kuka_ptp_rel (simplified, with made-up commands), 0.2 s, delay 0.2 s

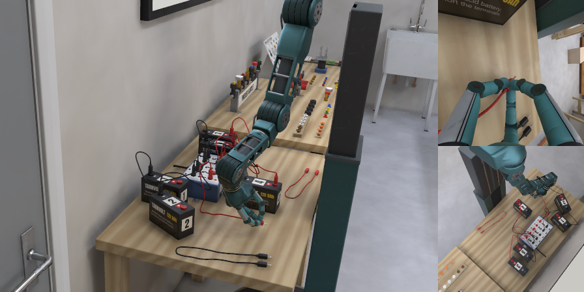R joints -73 14 62 -12 -110 -85, 106 242 49, -57 -25 -78, -72 61 33, 5, tips 0 -13 152, 3 2 150, -13 8 151. Torso joints 840. Base. Camera -135 1632 888, 25 -89 -39, -95 -29 6

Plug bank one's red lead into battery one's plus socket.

PTP_REL {A1 -1.81, A2 -7.57, A3 16.40, A4 -3.46, A5 -0.46, A6 5.97}
GRIP(0.0)
SET_thumb({thumb_x 0.0, thumb_y 2.2, thumb_z -2.0})
SET_index({index_x -1.9, index_y -0.9, index_z -1.0})
SET_middle({middle_x 3.1, middle_y -2.0, middle_z -1.3})
